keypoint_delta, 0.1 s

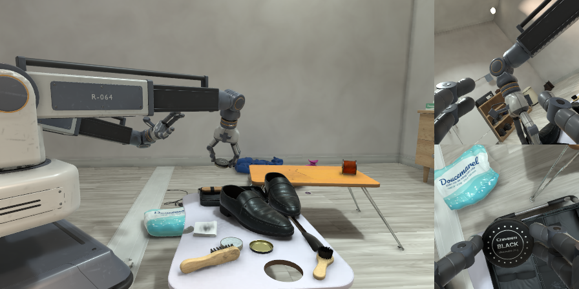R 20 216 1057, -14 93 35, 96 20 -17, 49, tips 0 -33 145, 12 32 146, -12 34 147. L -164 72 1112, 70 -38 -61, -28 64 -71, 68, tips 0 43 145, 12 -42 146, -12 -43 146. Camera 608, 0 14 99, 100 0 0

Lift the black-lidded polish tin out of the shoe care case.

R492476492486482513454489527t500517496i500487497m500486497 L500500500t500501500i500500500m500500500
